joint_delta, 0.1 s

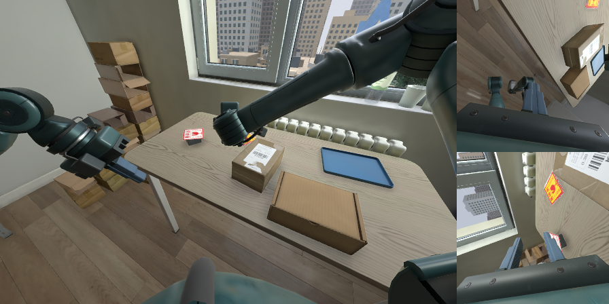R joints 127 15 -130 110 -137 69 30, 586 -81 216, 92 -11 -37, -37 4 -93, 43. L joints 65 58 -45 120 103 -89 61, 393 163 179, 7 -51 -86, 0 -86 51, 0. Torso joints 257. Base. Head -8 38. Camera 115 -12 448, 78 -11 -61, -14 -99 0

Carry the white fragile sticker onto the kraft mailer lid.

R501502500503499500501500 L501500500501500499502501 B515511548
